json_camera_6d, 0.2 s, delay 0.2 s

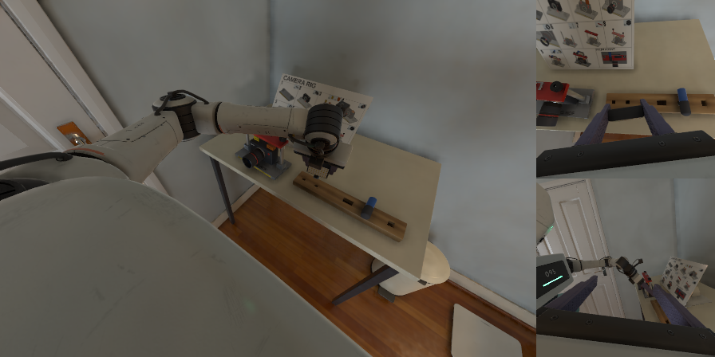R 355 34 195, -77 -42 47, 61 -30 73, 128. L 165 -39 571, 25 22 94, 88 36 -32, 67. Base. Head 38 48. Camera 1362, 0 -67 -74
{"right": {"position": [0.355, 0.034, 0.195], "rotation": [0.167, -0.856, -0.489, 0.612, -0.299, 0.732], "gripper": 0.128}, "left": {"position": [0.165, -0.039, 0.571], "rotation": [0.407, -0.908, 0.104, 0.878, 0.358, -0.317], "gripper": 0.067}, "base": [0.000, 0.000, 0.000], "head": [0.664, 0.836]}

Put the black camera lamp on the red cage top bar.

{"right": {"position": [0.354, 0.034, 0.195], "rotation": [0.167, -0.856, -0.490, 0.613, -0.299, 0.732], "gripper": 0.128}, "left": {"position": [0.145, -0.062, 0.572], "rotation": [0.425, -0.900, 0.096, 0.867, 0.374, -0.331], "gripper": 0.057}, "base": [0.000, 0.000, 0.000], "head": [0.664, 0.836]}
